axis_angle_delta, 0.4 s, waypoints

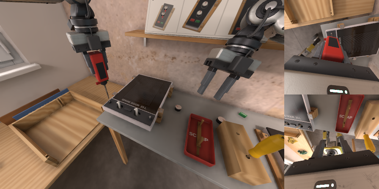R 364 -220 233, -25 29 -92, -17 -95 -26, 49. L 471 166 268, 1 0 -100, 64 -77 0, 42. Base. Head 0 40. Camera 125 0 427, 76 0 -64, 0 -100 0

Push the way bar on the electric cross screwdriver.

right position: 0.0 0.0 0.0; rotation: -0.05 0.77 0.64 0.1
left position: -0.1 0.1 -1.2; gripper: 3.2
base: 0.0 0.0 0.0
